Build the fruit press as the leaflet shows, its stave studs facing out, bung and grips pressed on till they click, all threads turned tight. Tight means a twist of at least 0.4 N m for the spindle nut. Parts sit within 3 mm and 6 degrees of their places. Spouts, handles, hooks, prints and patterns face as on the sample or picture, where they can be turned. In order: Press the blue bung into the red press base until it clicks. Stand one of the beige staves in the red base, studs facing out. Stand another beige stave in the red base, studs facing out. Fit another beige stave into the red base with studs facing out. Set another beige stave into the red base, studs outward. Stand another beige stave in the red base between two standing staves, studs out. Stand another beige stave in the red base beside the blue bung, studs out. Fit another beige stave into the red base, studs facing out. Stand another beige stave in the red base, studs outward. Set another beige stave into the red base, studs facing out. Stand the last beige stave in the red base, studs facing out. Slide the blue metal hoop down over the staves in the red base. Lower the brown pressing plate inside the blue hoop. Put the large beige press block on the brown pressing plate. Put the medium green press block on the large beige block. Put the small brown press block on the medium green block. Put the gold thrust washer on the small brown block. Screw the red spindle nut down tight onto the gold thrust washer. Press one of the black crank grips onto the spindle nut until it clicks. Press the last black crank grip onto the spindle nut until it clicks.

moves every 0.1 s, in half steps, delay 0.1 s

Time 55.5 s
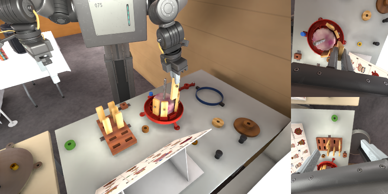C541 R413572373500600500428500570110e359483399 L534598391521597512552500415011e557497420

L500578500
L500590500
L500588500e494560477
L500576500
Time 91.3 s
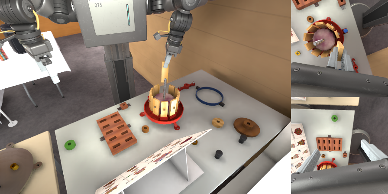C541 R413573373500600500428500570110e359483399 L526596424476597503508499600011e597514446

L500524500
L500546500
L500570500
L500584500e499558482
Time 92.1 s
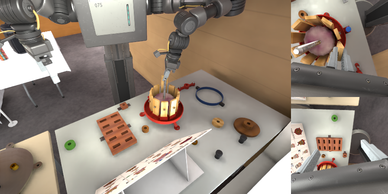C541 R413572373500600500428500570110e359483399 L526618424476597503508499600011e597530441

L501542502
L501532502
L501530502
L500522500
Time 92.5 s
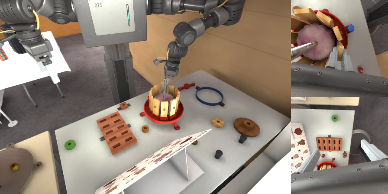C541 R413572373500600500428500570110e359483399 L526627424476597502508500600011e597538441

L500512500
hold
hold
L501502502500500500514
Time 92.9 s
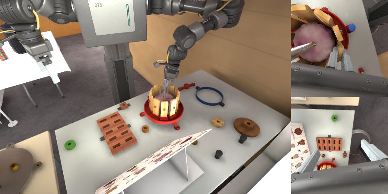C541 R413572373500600500428500570110e359483399 L526630424476597502508500600011e596540440

hold
hold
hold
hold
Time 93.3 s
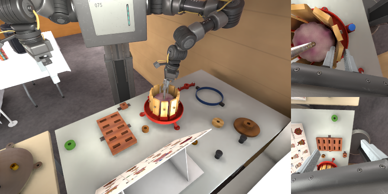C541 R413573373500600500428500570110e359483399 L526631425476597502508500600025e596540441

hold
L499488498
L499474498
L500454500500498500503
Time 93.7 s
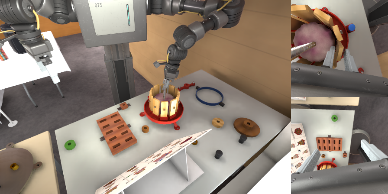C541 R413572373500600500428500570110e359483399 L526629424476597502508500600025e596540440

L503438503
L517442510500492500500
L541466520500480500500e535470553
L569498533500466500500
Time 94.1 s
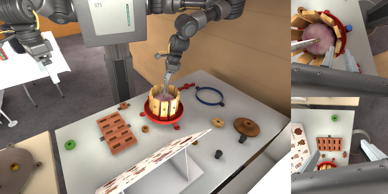C541 R412573373500600500428500570110e359483399 L528618425476597501503500600028e598532443

L593526545500454500500
L606548552501448502500
L606558552500448500500
L605562550500448500500
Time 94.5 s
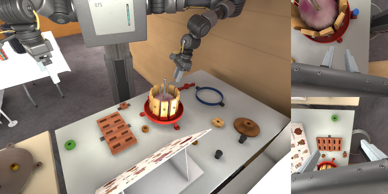C541 R413572373500600500428500570110e359483399 L547624434476597493472500596028e610535465

L603564549500448500500
L602566547499450498500
L601570549499450498500
L598572546500452500500
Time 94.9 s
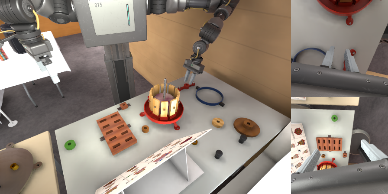C541 R413572373500600500428500570110e359483399 L567638444480597485440500580028e616542493

L591570544500456500500
L574560536499464498500
L548544524499476498500
L526526512499486498500
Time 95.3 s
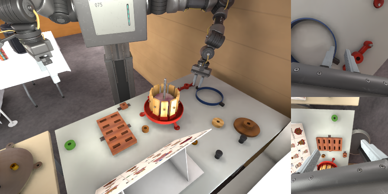C541 R413572373500600500428500570110e359483399 L584651452485597481420500560028e616543508

hold
hold
hold
hold
L499518496
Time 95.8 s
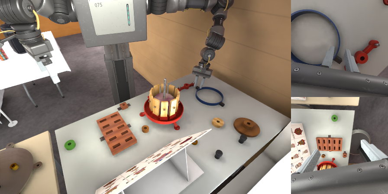C541 R413572373500600500428500570110e359483399 L586653453487597480417500556028e616544509

L498536494
L499544496
L499540498500500500472
L500526500
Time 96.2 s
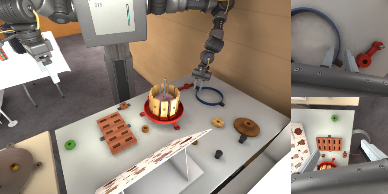C541 R413572373500600500428500570110e359483399 L586659452487597480417500556028e616546505

hold
hold
L500500500
hold
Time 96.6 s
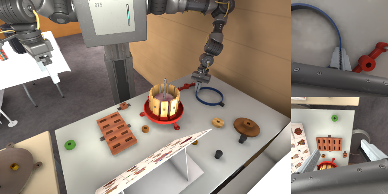C541 R413572373500600500428500570110e359483399 L586662452487597480417500556003e616548503

hold
L500500500
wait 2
R511506501500514500500 L500480500
R526516505500532500500 L500456500
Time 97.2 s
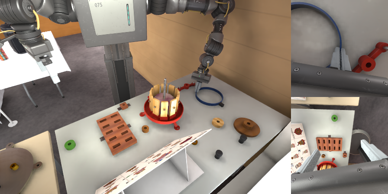C541 R413572373500600500428500570110e359483399 L586662452486597480417500556002e616548503

R548530510500558500500 L496418495498504501500
R566540513500580500500 L492388486498510501500
R576546512500594500500 L486370473500520500500
R580548513500600500500e574526461 L478368458500530500500
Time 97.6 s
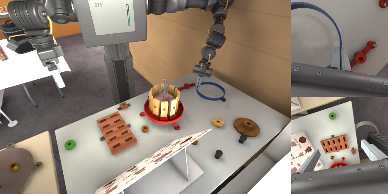C541 R422578374500600500459500591110e367486393 L585647451486597480419500559002e615543511

R582550513500600500500e579528464 L467372447499540498500
R582550513500600500460e580534466 L458376439499548498500
R580550513499602498460e576540469 L447382436499558498500
R578550514498600499460e577542473 L438388434500566500500e500460394
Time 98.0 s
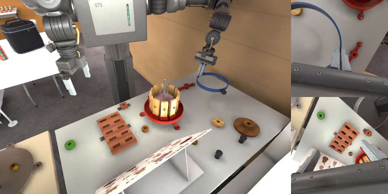C541 R438588377499600501527500596110e383492386 L580622442482597484437501577002e616539506

R580548513498600499460e580544476 L422396436500572500500e492446380
R581548515500600500463e582548480 L409406440498580499500e482426372
R581550515500602500500e581550484 L393424449498588499500e465408366
R578550514500602500500e580554490 L383446459498592501500e450412364
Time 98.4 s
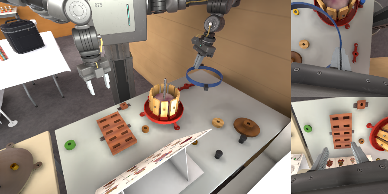C541 R455598380499600500583500556053e399501381 L565601429476597494481501598002e615528483

R578548514499600498500e577554493 L385490475498584501500e444450372
R581548515498600499500 L395534487498572501500e446494380
R581548515498600501500 L422580496499552502500e461534405
R583550517500600500500 L451606501499532502500e472558429
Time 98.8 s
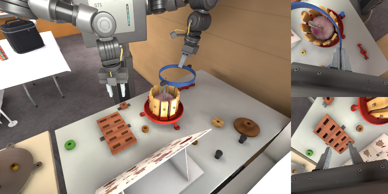C541 R471608383500600500599500489044e416512379 L542597423478597507539502592002e604517457

R583548515500598500500 L478596502499514502500e485558461
R577546514498594501500 L492568502e498542484
R557534511498574499500 L498534501
R538522508498550499500 L499512502498500501500
